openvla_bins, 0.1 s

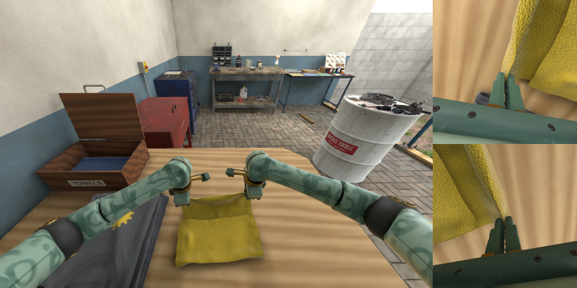R 126 201 593, -3 65 76, -1 -76 65, 4. L -121 221 581, -3 66 75, 9 75 -66, 4. Base. Head 0 36. Camera 1396, 0 -81 -59

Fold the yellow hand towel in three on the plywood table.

129 131 116 140 128 128 6 129 131 117 141 129 129 5 128 128 128 128 128
